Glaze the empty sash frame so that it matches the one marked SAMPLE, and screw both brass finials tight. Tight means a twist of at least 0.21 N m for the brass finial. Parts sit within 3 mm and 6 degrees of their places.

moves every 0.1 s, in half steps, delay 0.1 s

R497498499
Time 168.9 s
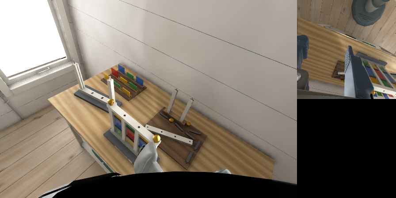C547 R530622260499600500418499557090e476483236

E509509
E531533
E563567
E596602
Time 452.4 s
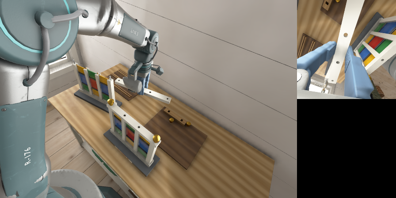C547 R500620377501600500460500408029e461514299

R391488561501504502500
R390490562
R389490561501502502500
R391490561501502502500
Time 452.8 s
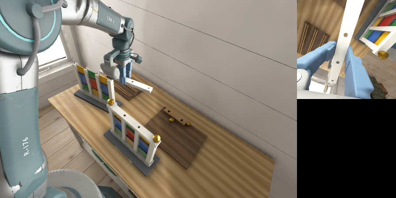C547 R478617389501600500458500409029e454515305

R392490561501504502500
R391490560
R392488561501502502500
R393490559501502502500
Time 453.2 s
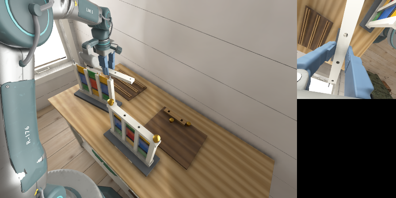C547 R456615402501600499456500410029e447518313

R397496557503504501500
R405504551
R437520534502502504500
R470530515
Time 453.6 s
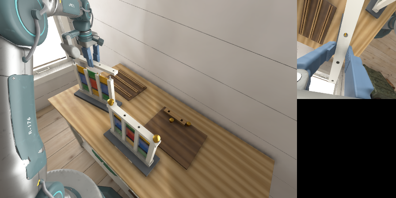C547 R435615414501600499455500411029e439525322

R495524503
hold
hold
hold
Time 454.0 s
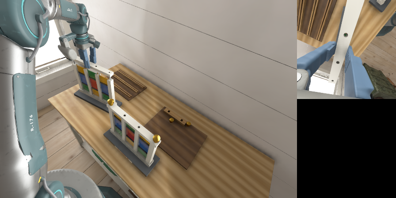C547 R431620416500600500454500411029e437527325

hold
hold
hold
R504496495
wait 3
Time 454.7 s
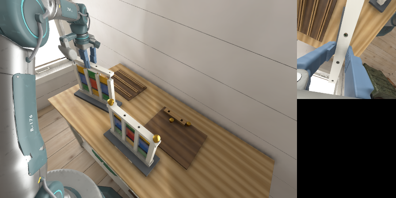C547 R431620416500600500454500411029e438527325

R498502496501500497500
R498508496
R498510496
R501508497
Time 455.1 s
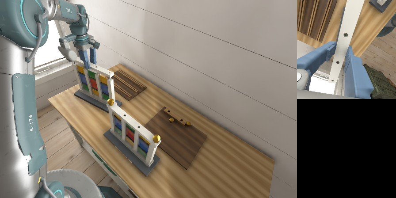C547 R431621416501600500454500411029e437527325

R500506496
R500506496
R501502497500500500500
R501498497
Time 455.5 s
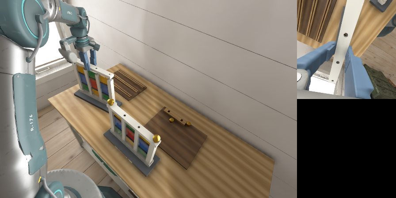C547 R431623416501600500454500411029e437527325

hold
hold
hold
R501508497
R501518497
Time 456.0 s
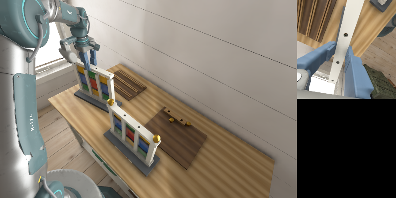C547 R431623416501600500454500411029e437528326

R501524497
R501520497
R501512497
R501504497
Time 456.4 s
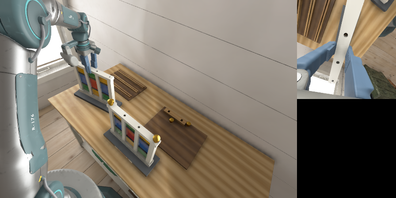C547 R431628416501600500454500411029e437529327

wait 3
R500498496500500500513
hold
hold
R501498497
hold
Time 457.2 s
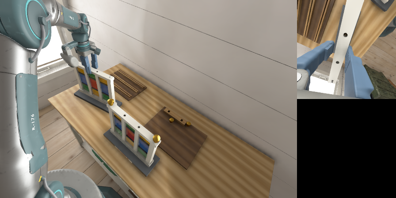C547 R431628416501600500454500411042e437529327

hold
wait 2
R500480496
R503458492
R522428486
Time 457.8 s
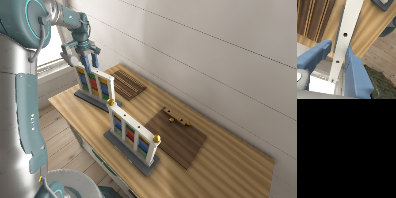C547 R431626416501600500454500411042e437529327

R545414479
R574416473
R592436468500504500500
R604478466500524500500
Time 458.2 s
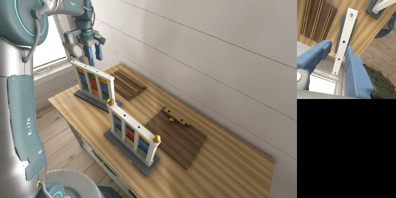C547 R442611412501600500454500411042e441523320

R608518468500544500500
R610544469497552499500
R609550470499550498500
R611552469500546500500
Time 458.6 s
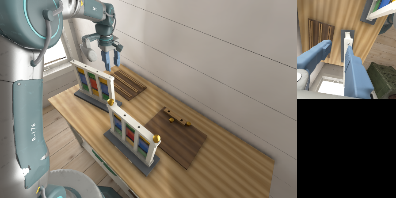C547 R464615406500600499431500428042e449521316

R609552466501544499500
R610554468501544498500
R609552468501544498500
R610552469500544500500
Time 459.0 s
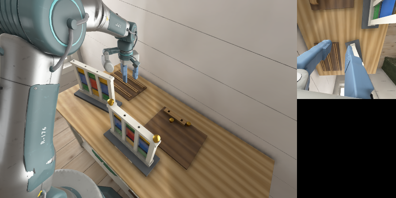C547 R486626400500600500411500453042e458522317

R610552468500544500500
R610552469501544498500
R612552468501544498500
R611552468500544498500
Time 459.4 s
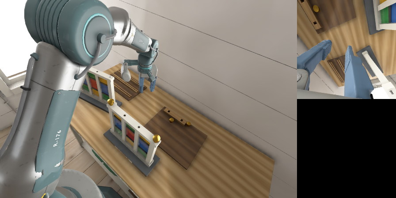C547 R508638394500600500401499483042e469527319

R611552470500544498500
R610552470500544498500
R609552469500544498500
R603554471500550498500
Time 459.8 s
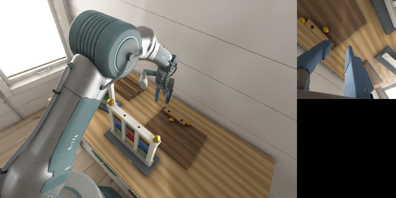C547 R531649388499600499401499515042e482534321

R595558474502556498500
R577574478501550498500
R558586483501536497500
R531578491501524497497
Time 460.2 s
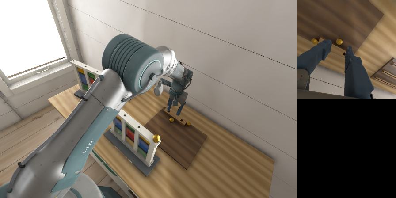C547 R549663383499600499412500548042e495545322

R511556496502518499500
R500526500502510499500
hold
hold
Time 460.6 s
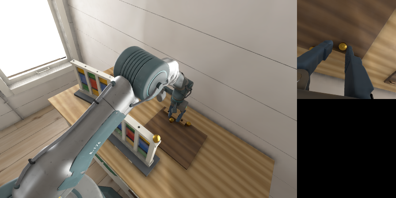C547 R552673382500600500418500557039e500552325

hold
R497498500
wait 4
R496496501
hold
hold
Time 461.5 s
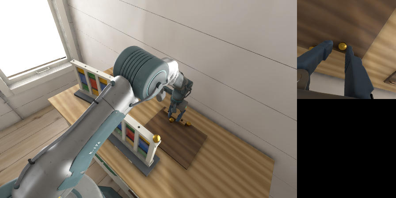C547 R552673383500600500418500557039e500552325

hold
R497514499
R498530501
R498544501
R500546500
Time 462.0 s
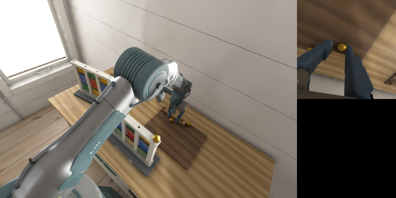C547 R552676383500600500418500557039e501554326

R501542497
R501534497
R501518497
R499506498
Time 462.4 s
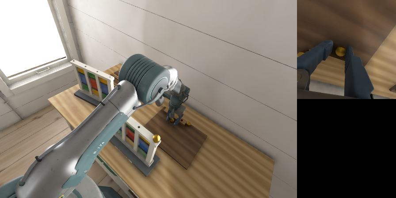C547 R552685383500600500418500557039e503560328

hold
R497496499500500500461
hold
hold
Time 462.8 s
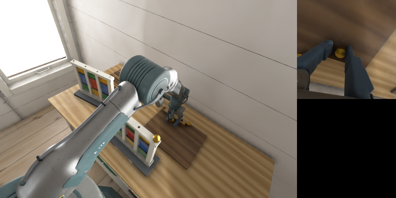C547 R552686383500600500418500557038e503560328

hold
hold
hold
R497476499500494500500
R491454501500486500500
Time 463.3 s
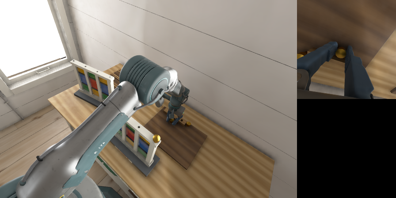C547 R552686383500600500418500557027e503560328

R471436510499466498500
R445436518499448498500
R420434529499436498500
R404436535500430500500
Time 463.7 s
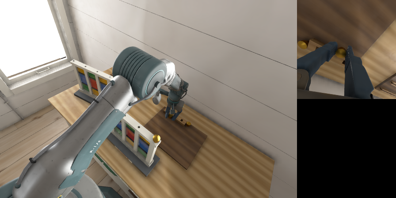C547 R547676385501600500407501538027e498552327

R396434537498426501500
R394434537498426502500
R394434537498426502500
R394436539500426502500
